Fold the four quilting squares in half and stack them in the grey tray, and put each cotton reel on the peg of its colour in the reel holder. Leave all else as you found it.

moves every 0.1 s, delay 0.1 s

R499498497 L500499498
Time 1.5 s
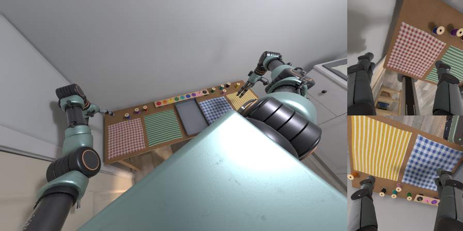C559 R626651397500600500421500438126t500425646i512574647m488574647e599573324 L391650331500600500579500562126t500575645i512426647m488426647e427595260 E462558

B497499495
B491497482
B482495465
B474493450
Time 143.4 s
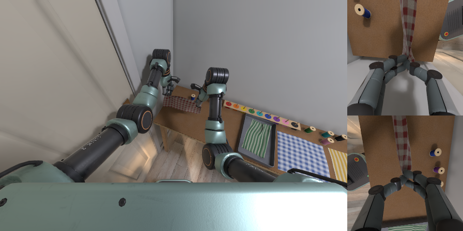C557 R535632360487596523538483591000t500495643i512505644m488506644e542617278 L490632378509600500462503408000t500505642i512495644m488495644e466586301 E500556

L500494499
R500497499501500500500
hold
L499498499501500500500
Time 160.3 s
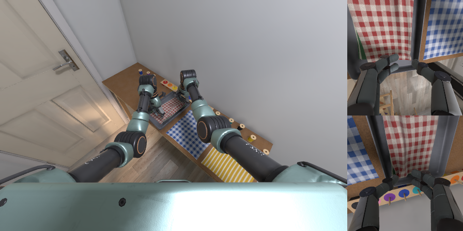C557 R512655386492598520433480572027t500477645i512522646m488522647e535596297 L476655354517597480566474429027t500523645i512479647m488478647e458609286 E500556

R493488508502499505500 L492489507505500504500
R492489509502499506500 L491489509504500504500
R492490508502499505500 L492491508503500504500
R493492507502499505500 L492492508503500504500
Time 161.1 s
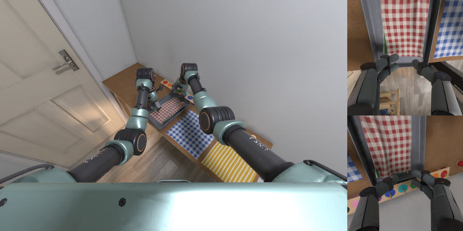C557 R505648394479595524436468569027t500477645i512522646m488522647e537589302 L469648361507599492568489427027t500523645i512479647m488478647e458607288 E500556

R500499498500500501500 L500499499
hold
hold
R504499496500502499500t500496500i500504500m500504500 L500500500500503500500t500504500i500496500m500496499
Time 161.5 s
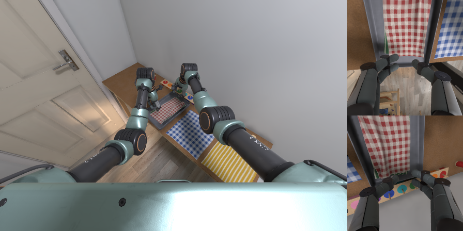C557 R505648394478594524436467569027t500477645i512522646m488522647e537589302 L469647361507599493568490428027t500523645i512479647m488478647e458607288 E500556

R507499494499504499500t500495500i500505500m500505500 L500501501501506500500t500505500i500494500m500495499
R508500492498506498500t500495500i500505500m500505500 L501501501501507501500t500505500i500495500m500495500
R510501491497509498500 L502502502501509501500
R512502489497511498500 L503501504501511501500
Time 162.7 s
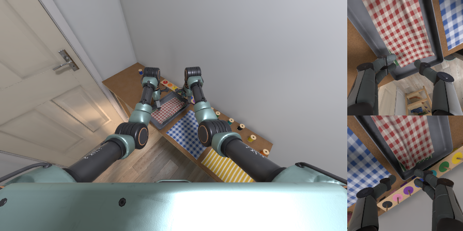C557 R520651382496599515473484595038t500472645i512527647m488527647e537600294 L473651369501600495527495404038t500528645i512473647m488473647e460601293 E500556

R511502485494514499500 L508502508502515500500
R510503485494514499500 L508502508502514500500
R509502486495513500500 L508502507502512500500
R508502488496511500500 L508501505502511500500
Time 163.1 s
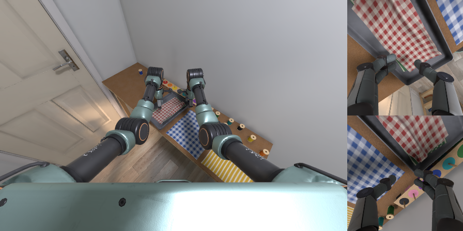C557 R525653375500600507495493600038t500472645i512527647m488527647e538603292 L476653373500600497504497400038t500528645i512473647m488473647e461597296 E500556

R506501489496509500500 L507501504502510500500
R504501491497507500500 L505501503501508500500
R503500493498505500500 L504500502501505500500
R501500496499503500500 L502499501
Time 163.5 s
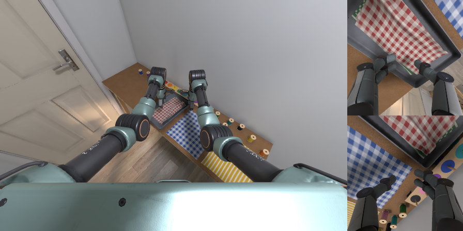C557 R528654371500600501509499600038t500472645i512527647m488527647e539605291 L479654375500600499489499401038t500528645i512473647m488473647e462594297 E500556

R500499498 L500499499500501500500
hold
R500499499500500500500
R500499499
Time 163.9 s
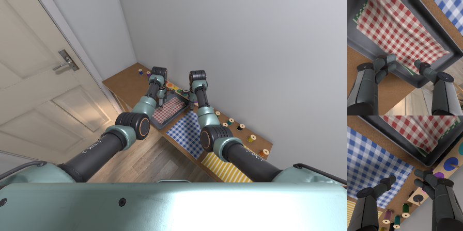C557 R528654370500600500512500599038t500472645i512527647m488527647e539605291 L480654376500600500487500401038t500528645i512473647m488473647e462593298 E500556

hold
hold
hold
L499499498
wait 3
B499501497
B496507488
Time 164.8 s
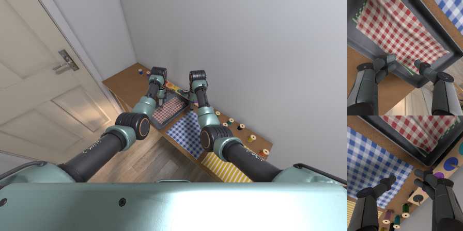C557 R528654370500600500512500599038t500472645i512527647m488527647e539605291 L480654376500600500487500401038t500528645i512473647m488473647e462594298 E500556

R499498499 B491517474
B487526460
B484533449
B481540440
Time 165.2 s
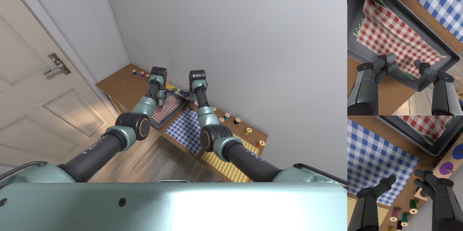C557 R527654370500600500512500599038t500472645i512527647m488527647e539605292 L479654376500600500487500401038t500528645i512473647m488473647e462594297 E500556

B479544433
B478547427
B479548426
B479549426
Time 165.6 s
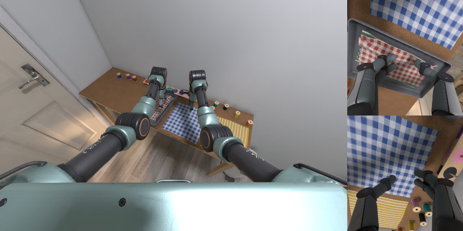C557 R528654370500600500512500599038t500472645i512527647m488527647e539605294 L479654376500600500487500401038t500528645i512473647m488473647e462594298 E500556

B480545431
B481540436
B483535444
B487528457
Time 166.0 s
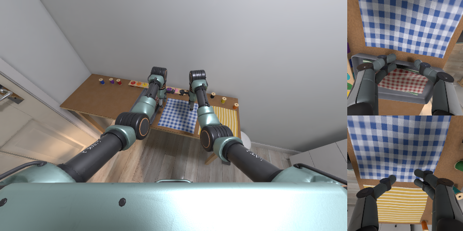C557 R528654370500600500512499599038t500472645i512527647m488527647e540605294 L480654376500600500487500401038t500528645i512473647m488473647e463593299 E500556

B490520469
R501500500 B494511482
hold
hold
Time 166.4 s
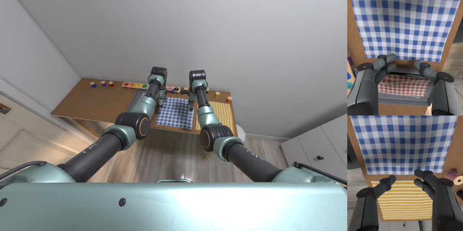C557 R528654370500600500512499599038t500472645i512527647m488527647e540605292 L480654376500600500487500401038t500528645i512473647m488473647e463593299 E500556

hold
hold
hold
hold
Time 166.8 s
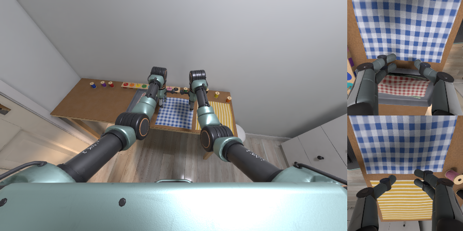C557 R528654370500600500512500599038t500472645i512527647m488527647e539605291 L479654376500600500487500401038t500528645i512473647m488473647e462593298 E500556

R500503499e501502502 L499503498e499501502
R501511499e501510502 L500510499e499508502
R501518499e501517502 L500518499e499515502
R500522499e501520502 L500522499e499518502
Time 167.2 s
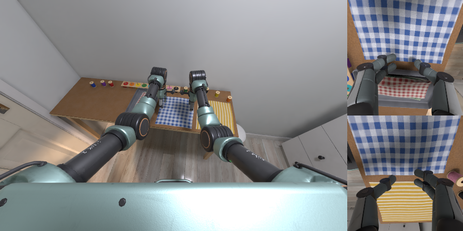C557 R528654370500600500512500599038t500472645i512527647m488527647e539604291 L479655376500600500487500401038t500528645i512473647m488473647e462592298 E500556

R500521499e501519502 L500521499e499518502
R500517499e501518502 L499516499e499518502
R500509499e500512502 L500508498e500512502
L500502498
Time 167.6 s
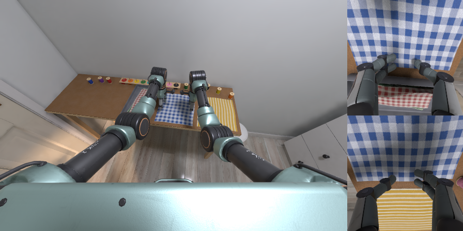C557 R528654370500600500512500599038t500472645i512527647m488527647e539604291 L479654376500600500487500401038t500528645i512473647m488473647e462592298 E500556

hold
hold
hold
hold
R500500499 L499500499
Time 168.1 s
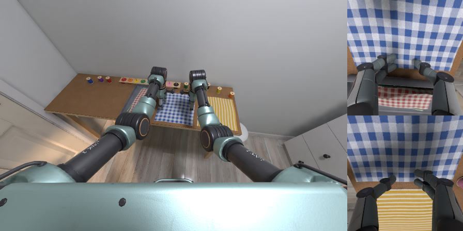C557 R528654370500600500512500599038t500472645i512527647m488527647e539605291 L480654376500600500487500401038t500528645i512473647m488473647e462593298 E500556

R499502498 L499502500
R498504498 L499503501
R498504499 L499504502500499500500
R499504499 L499504501
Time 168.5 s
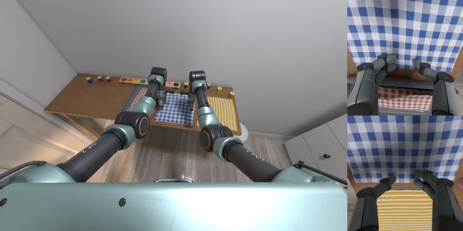C557 R528655370500600500512500599038t500472645i512527647m488527647e539605291 L479655377500600500487500401038t500528645i512473647m488473647e462592299 E500556

R500503499 L500503499
R500503498 L500503498
R500503499 L500502498
R500503499 L500502498
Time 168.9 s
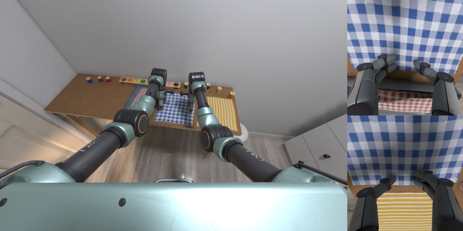C557 R527657370500600500512500599038t500472645i512527647m488527647e539605291 L479658377500600499488499401038t500528645i512473647m488473647e461591300 E500556

R500503499 L500503498
R500504499 L500503498m500499500
L500504498
R500505499
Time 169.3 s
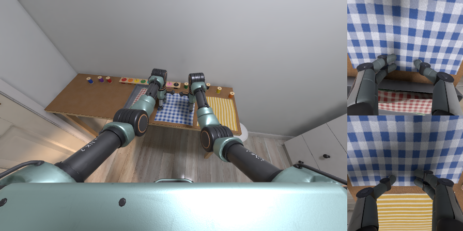C557 R527658371500600501512499599038t500472645i512527646m488527646e539605292 L479658378500600500488500401037t500528645i512474646m488474646e461591301 E500556

R500504499 Li500498501
Lm500498501
hold
Lm500497501
hold
Ri500500501 Lt500499500i500497501
hold
Lm500496501
L500504497500500500500
Rt500501501 L500504497501500500500i500496501
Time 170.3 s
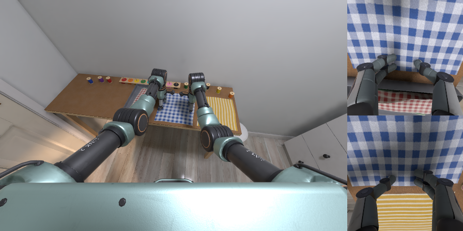C557 R527658371500600501512499599038t500472645i512527647m488527646e540605292 L479658378500600501488501401037t500528645i512474646m488474646e461591301 E500556

hold
Li500497501
Ri500501500 Lt500501501m500497501
hold
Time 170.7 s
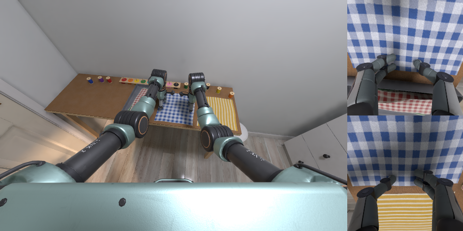C557 R527658371500600501512499599038t500472646i512527647m488527647e540605292 L479658378500600502488502401037t500527645i512473646m488473647e462592300 E500556

hold
Rt500502500i500499500m500499500 L500504499t500500501i500498501m500498501
Rt500506500i500490500m500491500 Lt500491500i500508500m500509500
R500503499i500489500m500489500 L500503499t500495499i500504499m500504499
Rt500503500i500499500m500499500 Lt500484495i500512497m500512497
Rt500514496i500491497m500494498 Lt500475490i500518494m500518494
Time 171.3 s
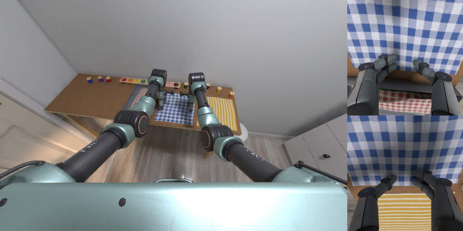C557 R527658371500600500512500599032t500474646i512524647m488521647e540605292 L479658378500600501488501401032t500526646i512476647m488476647e462592300 E500556

Rt500524491i500484494m500488495 Lt500474489i500518494m500518494
Rt500529488i500479493m500482493 Lt500484493i500515495m500514495
Rm500486495 L500500498t500493498i500509498m500508498
Rt500509497 L500501497t500497501i500505500m500504500
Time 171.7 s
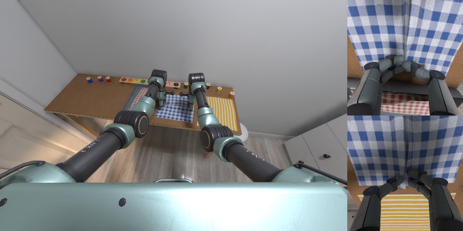C557 R527658370500600500512500599000t500494639i512511643m488510643e539605291 L479659378500600501488501401000t500504638i512491642m488492642e461592299 E500556

R500501498t500502501i500495500m500497501 L499502497t500499502i500503501m500502501
R500502499t500499503i500498501m500500502 Lt500501503i500502501m500501501
Rt500497503i500500501m500501502 Lt500503503i500501501m500500501
Rt500496503i500501501m500502501 Lt500504503i500500501m500499501
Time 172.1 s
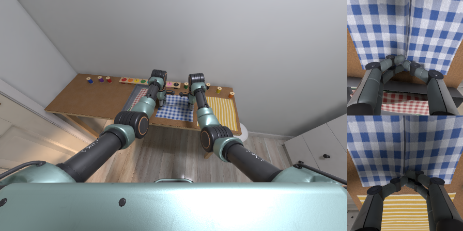C557 R527658371500600501512499599000t500497640i512508643m488507643e539605292 L479658378500600502488502401000t500504640i512490644m488492644e461593300 E500556

Rt500495504i500501502m500502502 Lt500504502i500499501m500498501
Rt500494504i500502502m500503502 Lt500504503i500498502m500497502
Rt500494504i500503502m500504502 Lt500505503i500497502m500496502
Rt500501500i500497500m500498500 Lt500499500i500502500m500501500
Rt500511495i500491497m500492497 Lt500491495i500509497m500508497
Rt500517490i500485494m500487494 Lt500484491i500515494m500514494
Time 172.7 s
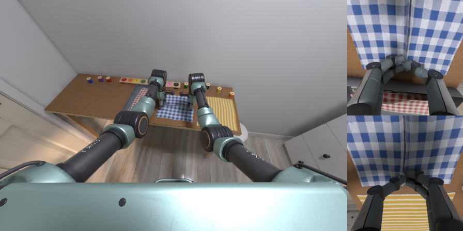C557 R527658371500600501512499599000t500493643i512509645m488508644e539605292 L479658378500600502488502401000t500506643i512491645m488492644e461592300 E500556

Rt500517490m500487494
Lt500485492
Rt500516491
hold
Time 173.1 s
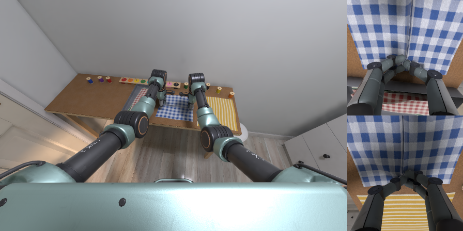C557 R527658371500600501512499599000t500495642i512507644m488505644e539605292 L479658378500600502488502401000t500504642i512492644m488494644e461592300 E500556

hold
L499504497t500485491
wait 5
R500497498e501492502 L499498497e499493501
R500489498e501484502 L499490497e499485501
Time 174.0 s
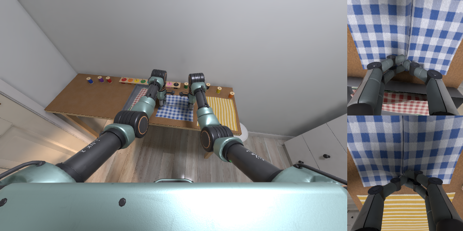C557 R527658371500600501512499599000t500496642i512507644m488505644e539605292 L479659378500600502488502401000t500504642i512492644m488494644e461592300 E500556

R500480499e501478502 L500480498m500512494e499479501
R500475498i500487494e501477502 L500475498e500477501
R500476498m500488495e501477502 L500476497e499477502
R500484499e502479503 L500484498e498478502
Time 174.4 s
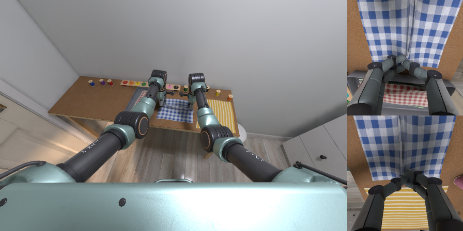C557 R527658370500600500512500599000t500496642i512507644m488505644e539606291 L479659377500600501488501401000t500504642i512493644m488494644e462594299 E500556

Rt500516491e502487503 L500493499e498486503
Ri500486494
Rm500488494
hold
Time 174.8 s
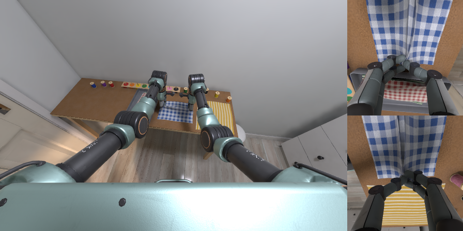C557 R527660370500600500512500599000t500496642i512506645m488505644e540605291 L479660377500600501488501401000t500504642i512493644m488494644e461592299 E500556

Ri500486493
R500498498t500517491
hold
Rm500487494
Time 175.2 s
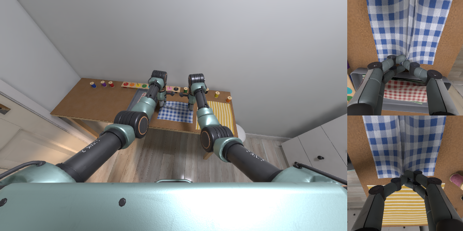C557 R527659370500600500512500599000t500496643i512506645m488505644e540605291 L479660377500600501488501401000t500504642i512493644m488494644e461592299 E500556

Rt500517490i500485493
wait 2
R500496498 L499496498
R500490499e501489503 L499490498e499490501
R500482499e501480503 L500482498e499482501
R500476499e501476503 L500475498e499477501
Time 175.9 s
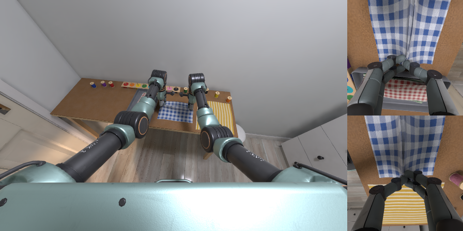C557 R527659370500600500512500599000t500496643i512506645m488505645e539604291 L479659377500600501488501401000t500504642i512493644m488494644e462591299 E500556

R500476498e501477502 L500475497e499478501
R500479498e501477503 L499479498e499478502
R500486499e502479502 L499487498e498477503
Le498485502
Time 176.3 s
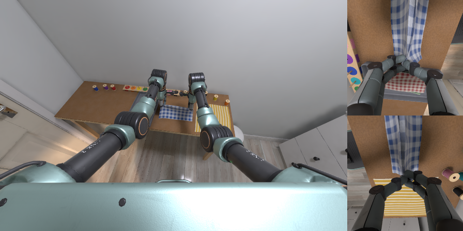C557 R527658370500600500512500599000t500496643i512506645m488505645e539605291 L479658377500600501488501401000t500504642i512493644m488494644e462593299 E500556

hold
hold
L500497499
hold
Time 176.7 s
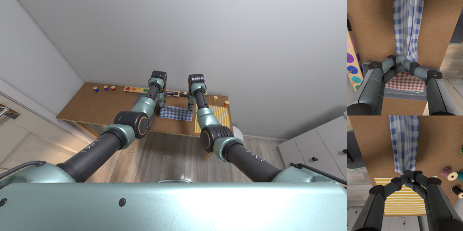C557 R527660370500600500512500599000t500496643i512506645m488505645e540605291 L479660377500600501488501401000t500504642i512493644m488494644e461593299 E500556

R500498498
hold
hold
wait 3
R500496499500502500500 L500495498500502500500
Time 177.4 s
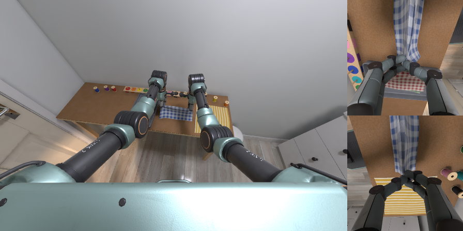C557 R527659370500600500512500599000t500496643i512506645m488505645e539605291 L479660377500600501488501401000t500504642i512493644m488494644e461592299 E500556

R500493499500503500500 L500491498
R500490499 L499488498500502500500
R500488498 L499488497
R500486498 L500486497
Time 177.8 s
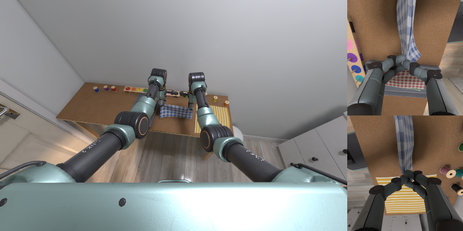C557 R527657370500600500515500599000t500496643i512506645m488505645e539605291 L479656377500600501485501401000t500504642i512493644m488494644e462593299 E500556

R500486499 L500486498
R500485499 L499485498
R500486499 L499486498
R500488499 L500488498
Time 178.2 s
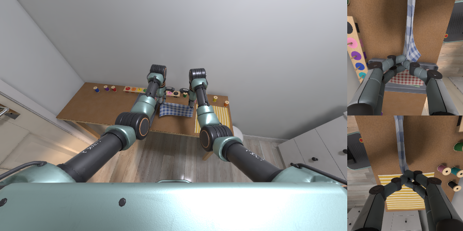C557 R527651370500600500515500599000t500496643i512506645m488505645e539604291 L479651377500600501485501401000t500504642i512493644m488494644e462593298 E500556

R500490499 L500491498
R502494499500499500500 L501493497499499500500
R504496498500497500500 L503496495498497499500
R507498499500495500500 L506497492496495499500
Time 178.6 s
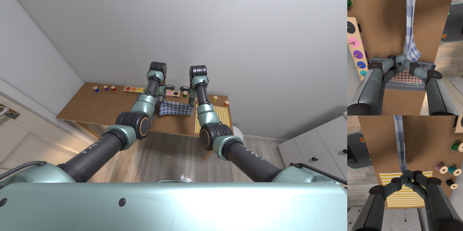C557 R528647370500600500513500599000t500496643i512506645m488505645e539604292 L480647376500600500487500401000t500504642i512493644m488494644e463593298 E500556

R510498499500493500500 L508498488494493499500
R513498500500491500500 L511498485492491498500
R515498500500490500500 L513498483491490497500
R515498500500490500500 L514497483491489497500
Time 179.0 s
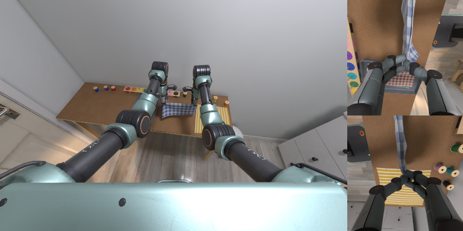C557 R533647370500600500502500600000t500496643i512506645m488505645e541604292 L484647372503599490498490400000t500504642i512493644m488494644e464591299 E500556

R514497499500490500500 L513497483490489497500
R512497499501491500500 L512497484491490496500
R511497499501491500500m500486493 L511497485491491496500
R510497499500491500500 L512497484491491497500
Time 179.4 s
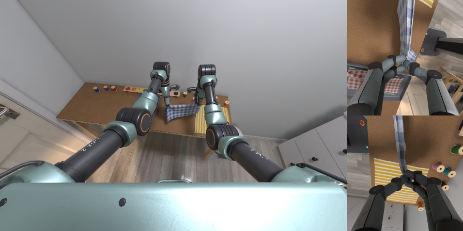C557 R538647371500600501488499599000t500496643i512506645m488505645e545605292 L490646365511597478512477404000t500504642i512493644m488494644e464589300 E500556

R510496500500491500500 L512496485491491497500
R511495500500492500500 L512496485491491496500
R511495499500492500500 L512495486491491496500
R509495499501491500500 L512495485491491496500
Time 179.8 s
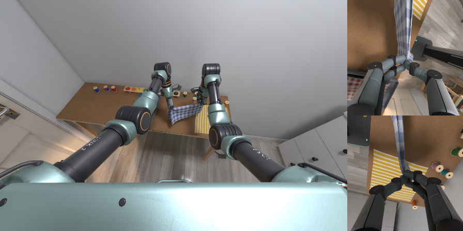C557 R544645371500600501473499596000t500496643i512506645m488505645e549605293 L497645358521592465525461411000t500504642i512493644m488494644e464587301 E500556

R509495499501492500500 L512495486491491495500
R509495499500492500500 L512496485491491495500
R508495499500492500500 L512495486491491495500
R508494499500492500500 L512495486490491495500
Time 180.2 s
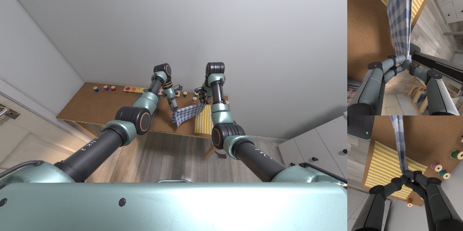C557 R547644371499600501463499593000t500497643i512506645m488504645e551605293 L502644353530586458532449420000t500504642i512493644m488494644e464588301 E500556

R508494499500492500500t500517490 L511495487491492495500
R507494499500493500500 L511495487491493495500
R506495498500493500500 L511495488492493495500
R506495498501494500500 L509495489493494495500
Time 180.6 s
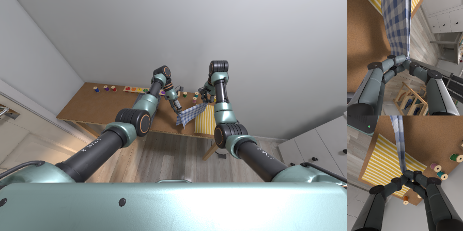C557 R551642371499600501452499588000t500497643i512506645m488504645e553605294 L508642348542577451537436432000t500504642i512493644m488494644e463590300 E500556

R505495499501494500500 L508495490493494495500
R505494499500494500500 L508495490492494495500
R505494499500495500500 L508495491492495495500t500485492
R504495498500496500500 L508496492493496496500
